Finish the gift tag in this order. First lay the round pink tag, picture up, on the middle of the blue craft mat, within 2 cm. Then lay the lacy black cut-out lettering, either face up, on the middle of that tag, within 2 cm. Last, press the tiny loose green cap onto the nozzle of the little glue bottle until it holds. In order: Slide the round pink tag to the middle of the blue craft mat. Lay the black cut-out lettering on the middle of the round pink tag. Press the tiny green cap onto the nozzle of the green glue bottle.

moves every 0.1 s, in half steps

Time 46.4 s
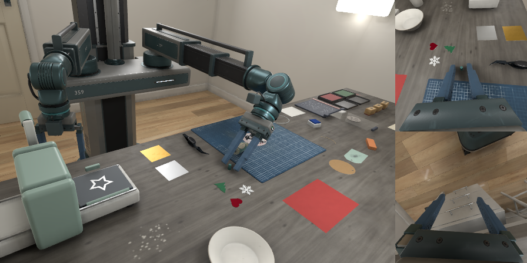C529 R418614399500600500598500520080e412552423 L531596383450571450429500571028e547552434

hold
hold
hold
L498496502500500500493
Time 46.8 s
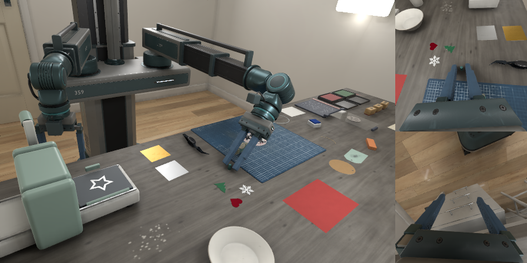C529 R418614399500600500598500520080e412552423 L531596383450571450429500571015e547552434

hold
L500498502500500500495
hold
L500496502498500500497
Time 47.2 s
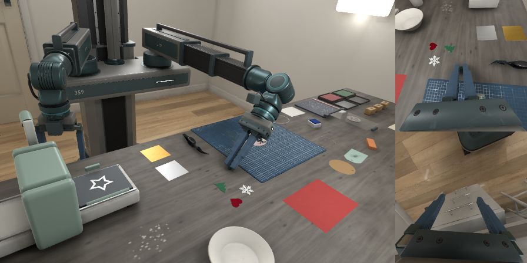C529 R418614399500600500598500520080e412552423 L531596383450571450429500571008e547552434

hold
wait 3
R498494502 L498496502
R498484502e500486500 L498484502e498486500
R498466502e500468500 L500466500e498468498
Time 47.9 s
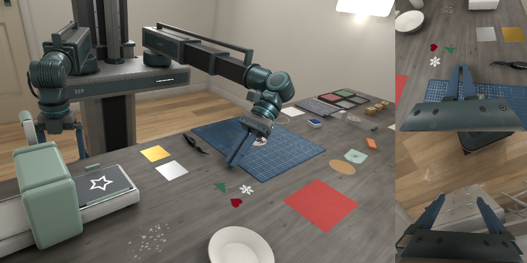C529 R418612399500600500598500520080e412551423 L531594383450570450429500571008e547551435

R500450502e500458500 L500452502e502458500
R500444500e500456500 L500444502e502456502
R500442500e500456500 L500444502e504456503
R500442502e500458500 L500446502502500498500e502458502
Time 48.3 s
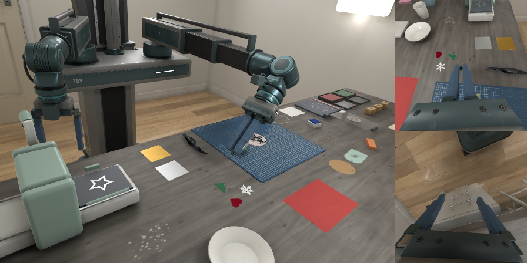C529 R418602399500600500598500520080e412541423 L531583383449570449429500571008e547541435

R500446502e500458500 L498450502e500458500
R500456502e500460500 L500462502e497460496
hold
hold
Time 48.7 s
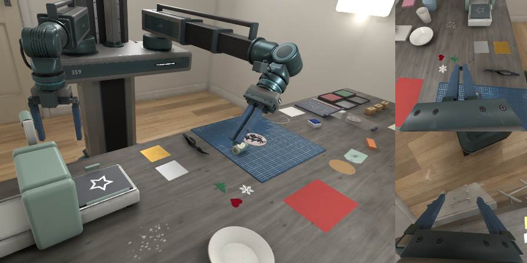C529 R418596399500600500598500520080e412533423 L531577383450571450429500571008e547533435

hold
R509498493495494495460 L498496502479530477500
R520496483491488491460 L498496502455560456500
R529494478488484486460 L500496502450570449500
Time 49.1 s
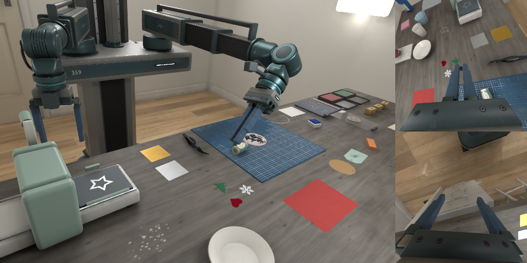C529 R421596396505600496597496526080e412533423 L531578383450571450456529585008e546533435

R534492474486482484500 L500498502451572447500
R536490471482480483460 L500496502449572447500
R539488467480480483460 L500496502449572447500
R541484465478480483460 L500498502451572447500
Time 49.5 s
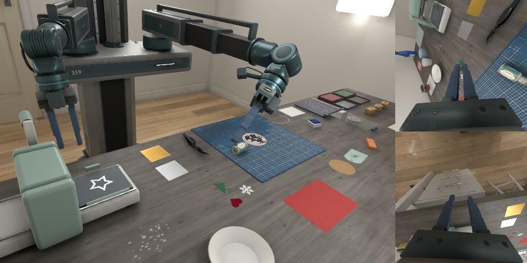C529 R430594389518597484591489541025e412533423 L531578383450571450522566572008e546533435

R543480463476478483468 L498498502451572447500
R543476463474480482500 L498496502450572449500
R541474463474482484500 L500496502450572449500
R537470465474482484500 L500498500449572447500
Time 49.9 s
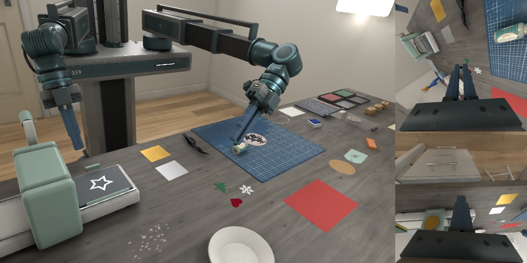C529 R439589380533590471582488557000e412533423 L531578383450571450574565517008e547533435

R535468466474484486500 L500498502449572447500
R531466468473486488500 L498498502451572447500
R529466467473488488500 L500498502451572447500
R524466471475490489500 L500496502449572447500
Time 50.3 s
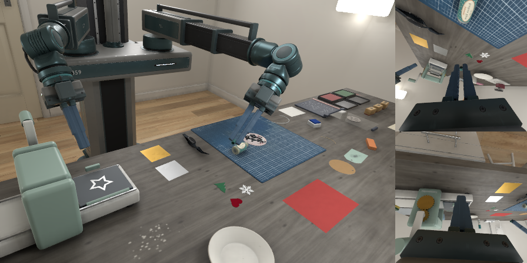C529 R446583372544579458574494567000e412533423 L531578383450571450584525452008e547533434

R520468474479490491500 L503496506452566451500
R515472478481492493500 L514498528472540470500
R514476484484496496500 L529498552491514489500
R528486500 L543498574
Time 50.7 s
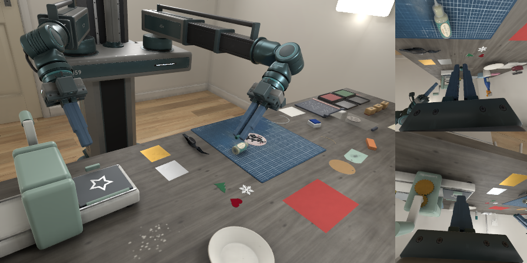C529 R450578368550572451571500571000e412533423 L536578391451571450571500430008e549533440

R545496514 L551496585
R558502522502500502500 L553496590
R563504527504500503500 L551498587
R571504530504500503500 L546498577500500500500
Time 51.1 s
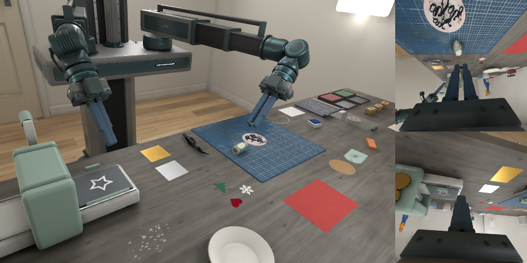C529 R463579373548573452571500571000e422533425 L548578410451571450571500430008e558533457

R579504531504500503500 L536496561
R585504531504500503500 L519498537
R586502534
R590500536502500500500
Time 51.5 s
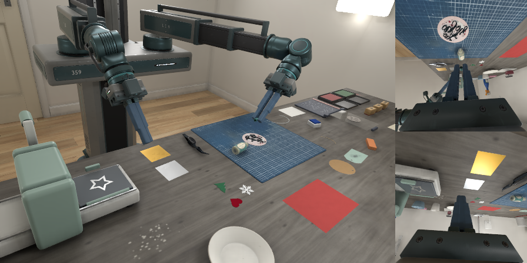C529 R482580379546575453571500570000e437533429 L551578416450571450571500430008e563533464

R592500536
R594498537500500500500
R592496534498500500500
R590494534
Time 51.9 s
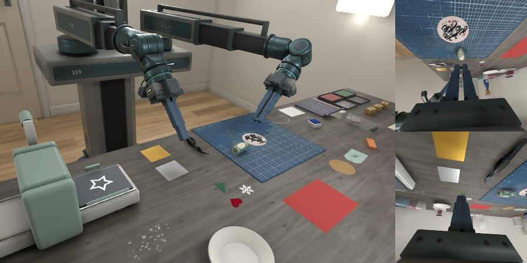C529 R504580387546575452572501570000e455533433 L551578416450571450571500430008e563533464

R588492534496498497500
R584490533497498496500
R581490531
R573490528497498496500
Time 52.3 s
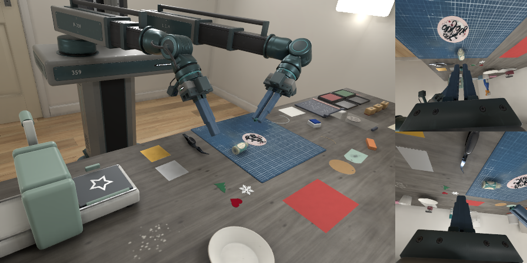C529 R523579393548573451571501570000e471533438 L551578416450571450571500430008e563533464

R567490527497498496500
R557490524499498496500
R546490518499498496500
R527492512
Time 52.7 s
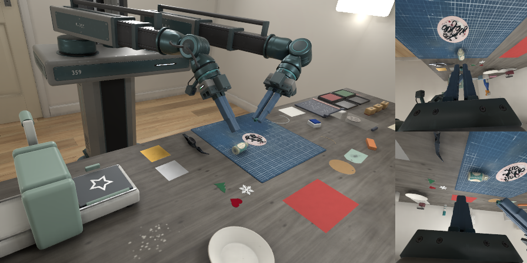C529 R534578398550571450570500571000e481533442 L551578416450571450571500430008e563533464

hold
hold
hold
R495496495500496500500 L498496500
R491496491500492500500 L496496497
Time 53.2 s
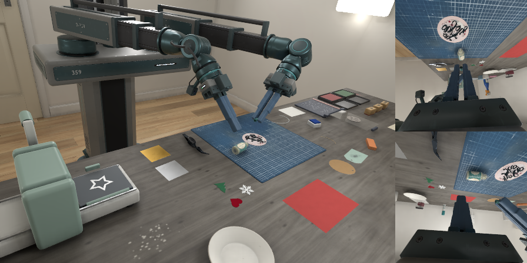C529 R535578398551571451569500572000e481533441 L551578416450571450571500430008e563533464

hold
hold
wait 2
L498498502
R498506502e498510500 L498506502e500510500
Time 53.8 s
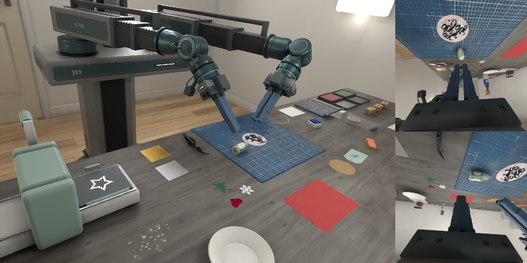C529 R534578397552571452568500574000e480533440 L551578416450571450571500430008e562533463

R498522502e498526500 L498522500e500526500
R498538500e500538498 L500538500e500538498
R498548500e503544496 L500548502e498544498
R500552500e505544495 L498552502e496544497
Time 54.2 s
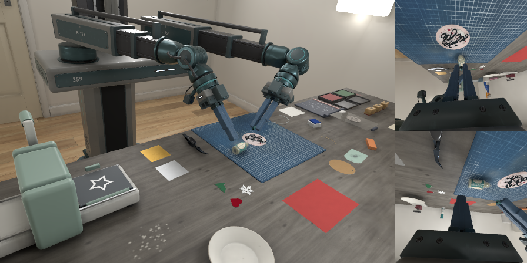C529 R534585397552571453568500574000e480541440 L551586416451571450571500430008e562541463

R500548502498500498500e503542496 L498548500e496542497
R498542502e498542500 L498542500e500542500
R498530502e494540503 L500530502e503540504
R498514500e496522501 L500514502e503522504
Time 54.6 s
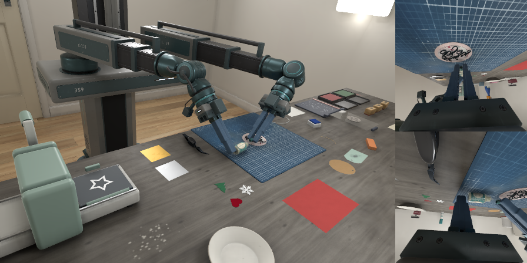C529 R534595397552571452568500574000e480550440 L551595416450571450571500430008e562550463

hold
hold
hold
hold
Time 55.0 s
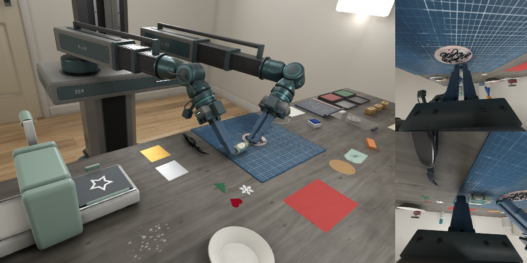C529 R534595397552570452568500574000e480551440 L551595416450571450571500430008e562551463

L496496499
L493496495
L491496493
L491496493
